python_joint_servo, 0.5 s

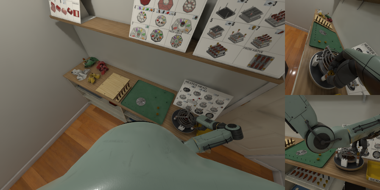R joints 79 25 79 38 -108 -92, 286 -469 1013, 0 0 -100, 92 40 0, 17, tips 20 37 149, 31 72 149, 8 73 150, -13 52 67. Torso joints 839. Base. Camera 100 -7 1807, 56 -5 -83, -10 -100 0
arm.servo_j([1.386, 0.432, 1.371, 0.668, -1.890, -1.608])
arm.gripper.move(0.017)
arm.move_thumb(0.020, 0.037, 0.149)
arm.move_index(0.031, 0.072, 0.149)
arm.move_middle(0.008, 0.073, 0.150)
arm.move_ring(-0.013, 0.052, 0.067)
torso.move(0.839)
base.move(0.000, 0.000, 0.000)

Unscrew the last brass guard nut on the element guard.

arm.servo_j([1.393, 0.400, 1.423, 0.671, -1.847, -1.518])
arm.gripper.move(0.018)
arm.move_thumb(0.020, 0.035, 0.150)
arm.move_index(0.031, 0.073, 0.149)
arm.move_middle(0.008, 0.074, 0.150)
